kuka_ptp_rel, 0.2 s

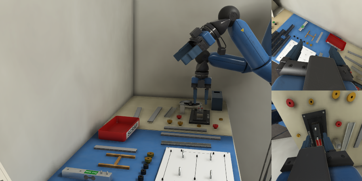R joints -25 10 92 0 -102 -71, 459 -39 97, 0 0 -100, 99 10 0, 43. L joints 26 2 140 0 -93 0, 480 409 361, 68 33 -66, 43 -90 0, 94. Torso joints 830. Base. Camera 268 1574 497, 31 -93 -21, -95 -31 0

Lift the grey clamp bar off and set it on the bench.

R: PTP_REL {A1 0.02, A2 0.04, A3 -2.14, A4 0.00, A5 2.08, A6 -0.03}
L: PTP_REL {A1 -0.02, A2 0.06, A3 -0.12, A4 -0.02, A5 0.02, A6 0.01}
